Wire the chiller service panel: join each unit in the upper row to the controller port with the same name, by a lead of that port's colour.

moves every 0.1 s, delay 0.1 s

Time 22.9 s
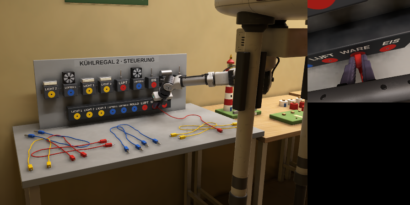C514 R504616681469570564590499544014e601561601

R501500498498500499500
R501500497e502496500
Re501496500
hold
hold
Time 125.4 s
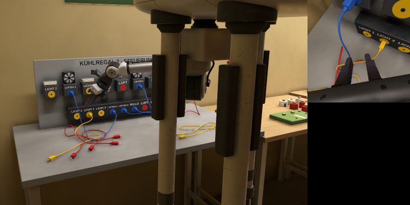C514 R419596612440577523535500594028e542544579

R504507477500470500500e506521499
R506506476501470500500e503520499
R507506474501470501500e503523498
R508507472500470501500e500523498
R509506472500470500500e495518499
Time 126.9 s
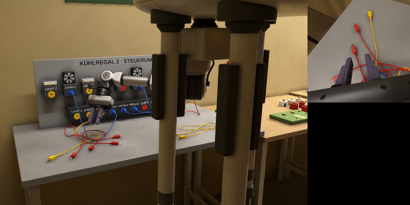C514 R433609566482576438404499528028e531566578

R501519480
R499515488500498500500
hold
hold
hold
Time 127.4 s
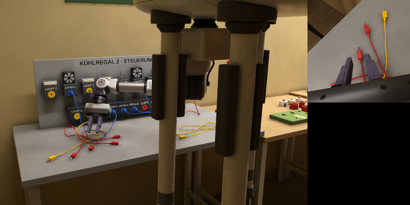C514 R434615560487577437402500520028e530570578

R498510492503501499500
R497520485506501498500
R497526482507501498500e500503499
R498526486506501499500e500504499
R499524492e500507498
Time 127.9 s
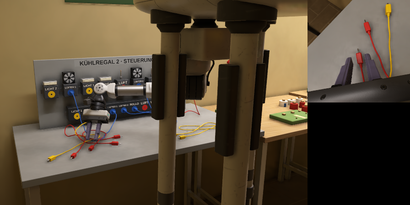C514 R433623555488582443402500522028e530571577

R500520497
R500512499501500500500
hold
hold
R500500501500500500472
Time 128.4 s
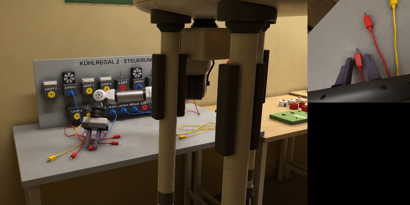C514 R432630553488583446402500522028e529574577

hold
R500500500
hold
hold
hold
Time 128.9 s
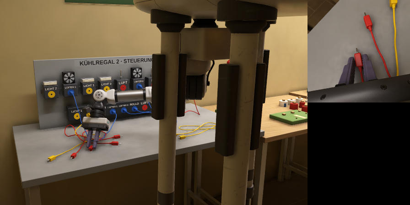C514 R432630554488583446402500522014e529574577

hold
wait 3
R500487501500501500500
R501473502500502500500
R504462509500508500500e515483504
R507459516499516500500e523479504
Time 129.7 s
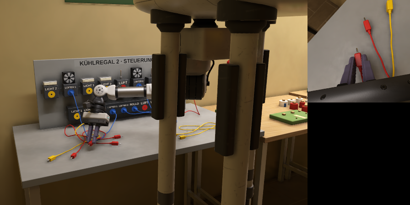C514 R433623554486583446403500524014e530572577

R510460523499523500500
R512464527499527500500
R513468530498529500500
R512470531498529501500e536484495
R513473531499529501500
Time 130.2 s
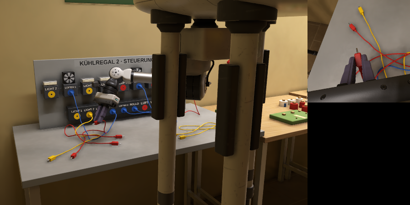C514 R439602569460581458427500569014e551561577

R514476532500529500500
R514480533499529500500
R514483535499529501500e529484490
R515486535500529501500
R516488535500529501500
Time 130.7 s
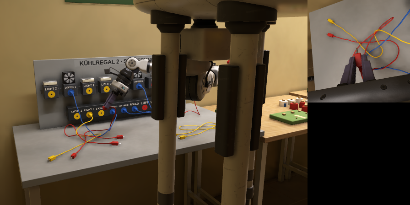C514 R447591587443580484473500596014e567553572

R515489535500529501500
R516491537500529500500e517480491
R516492537500529500500e514478492
R516493537500529501500e511481493
R517494538500529501500e506481495
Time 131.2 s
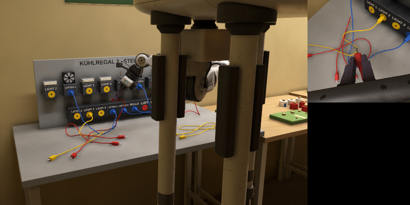C514 R455586606441579515525500597014e576543567

R518495538501529500500e504482496
R517495538501529500500e500482498
R517494537501530501500e496483500
R516495538500530501500e491486503
R515495540500529500500e488488505
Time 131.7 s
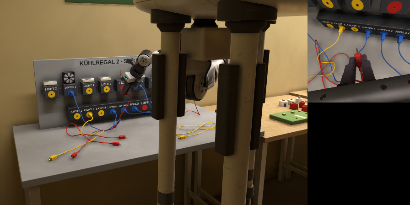C514 R465583626456578544571500570014e575535567

R511496541501525500500e482491508
R506498539501520500500e479495510
R498500537501513500500e476501512
R491501534500507500500e475504512
R489502529e477503510
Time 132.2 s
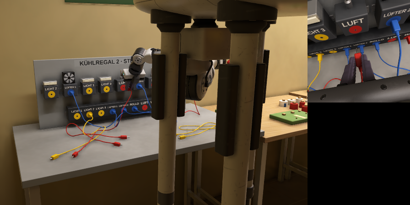C514 R467581645471577556589500546014e566533571

R490502522e481504508
R494501512501500500500
hold
hold
hold
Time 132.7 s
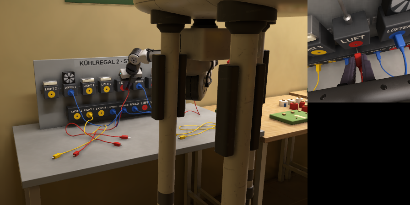C514 R463582653472577557590500545014e558535574

hold
R497501504501500500500
R495502508
R495502510501501500500
R496501510
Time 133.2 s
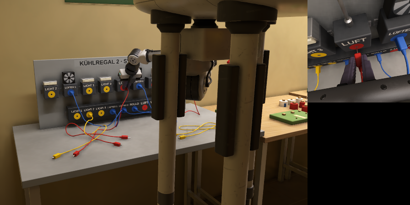C514 R462583655472577558590500544014e557535575

R495500510501500500500
R495501511502500501500
R495502512503500501500
R494502514504500502500
hold
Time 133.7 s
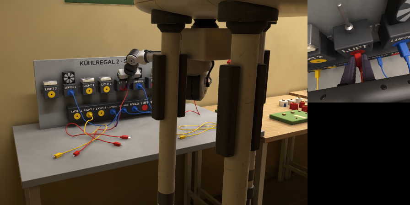C514 R460583658472576559590499544014e554537576

hold
R499501505501500501500
R501499501500500500500e502496499
R501499500e501494499
R501499500500500500500
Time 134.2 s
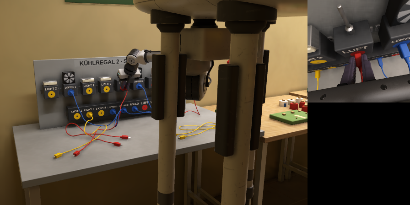C514 R460583658472576558590500544014e554537576

hold
hold
R500500503501500500500
R498501506502501501500
R496501509503501501500
R495502511504500502500
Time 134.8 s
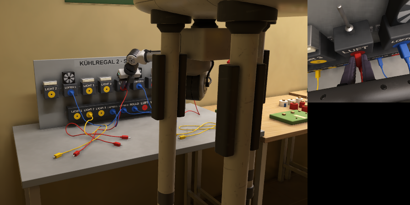C514 R460583658471576558590500544014e554536576

R495503512505499503500
R496503512505499503500
R496502512503501501500
R496501512500502499500
R495502511501501500500
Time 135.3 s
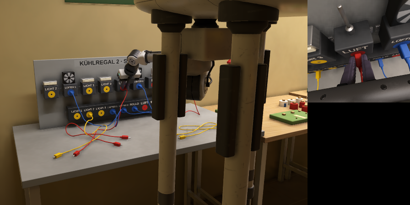C514 R460583658471575559590500544014e554537576

R496502510504500502500
R499501505502500502500
R501500500500500500500
R502500499
hold
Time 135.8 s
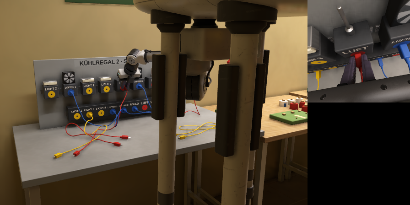C514 R460582658471576558590500544014e554536576

hold
R501500499499500500514
hold
hold
hold
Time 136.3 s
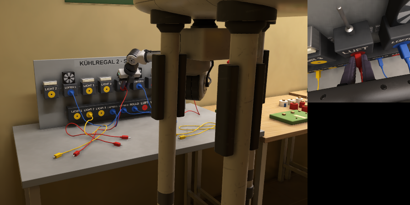C514 R460583658471576558590500544021e554537576

hold
hold
R500498499
R504490493e506491497
R508482485e512485494
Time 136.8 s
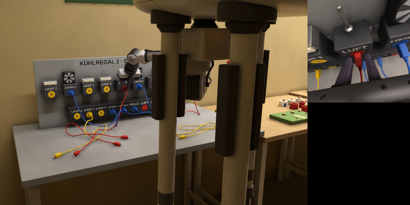C514 R461581657471576558590500544028e555535575

R512478476e520483490
R515480469e524484488
R519487460500501499500e529486485
R520494453499504499500e529485483
R514505451497513499500e512485490
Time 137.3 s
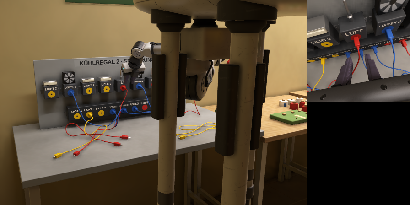C514 R469573641473576558590499543028e565528570

R505514453495521498500e493485499
R497520459494526498500e476490508
R493522465493528498500e466495513
R491523468493529499500e461500515
R490522470493528499500e461503514
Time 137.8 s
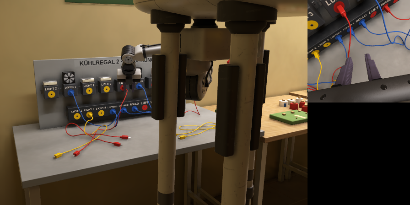C514 R469581620498582557600500503028e561522570

R490522471494528500500
R490522471494528501500
R490523470494528502500
R490522471494528502500e469516508
R490522471495528502500e472515506
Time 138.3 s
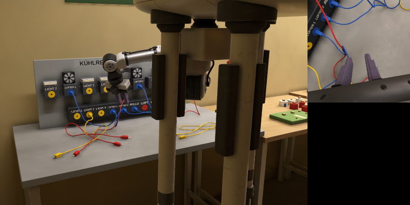C514 R464593604521588542589501454028e542528577

R490522471495528503500e476517505
R490523471496528504500
R492524472496527504500e484515503
R495527475497525504500e489505501
R499528481498521504500e496507501
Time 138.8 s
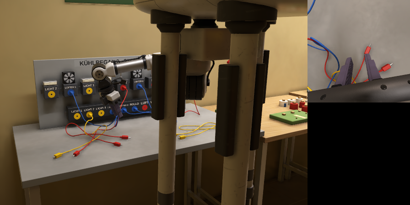C514 R459607588532593519552500414028e529537579

R504524491498513503500
R508519499
R507511502
R503504501
hold
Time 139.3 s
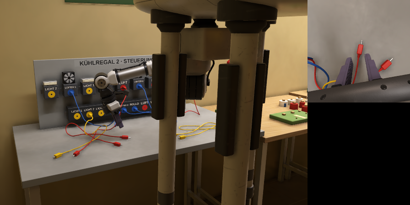C514 R461616586531594514541500409028e531541580

hold
R500500501500500500508
hold
hold
hold
hold
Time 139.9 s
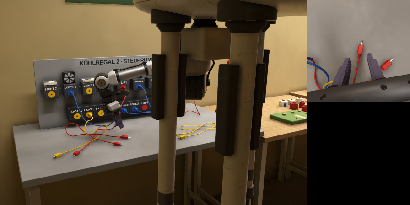C514 R461616586531594514541500409036e531541580

hold
R503505500
R509514502
R513522503
R512525503e508509500
R509524502
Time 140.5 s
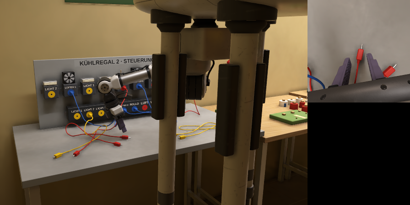C514 R465624587531594514541500409036e534545580

R504522500
R501515500
R500507500
hold
hold
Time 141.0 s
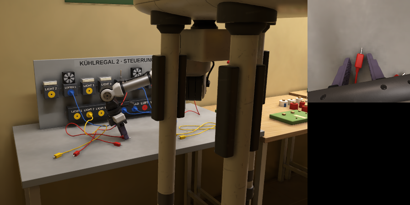C514 R467630587531594514542500409036e534548580

R500500500500500500464
hold
hold
hold
hold
hold
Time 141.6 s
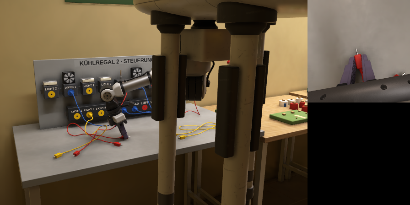C514 R467630587531594514542500409014e535548580

hold
hold
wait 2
R507491501
R515482502
R523476503
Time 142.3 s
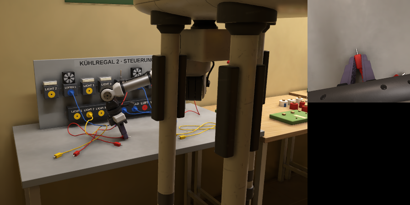C514 R467629587531594514542500409014e536547580

R528477502e529481495
R532481502500499500500e532481493
R534487500e535484491
R536491500500499500500
R536493500500499500500
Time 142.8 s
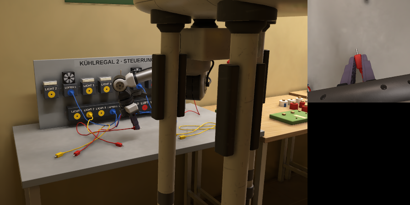C514 R483618588530594515543500410014e552539577

R536493500500498500500
R536493499
R535493499e533488483
R535493500500499499500e532488482
R536493500e531489480
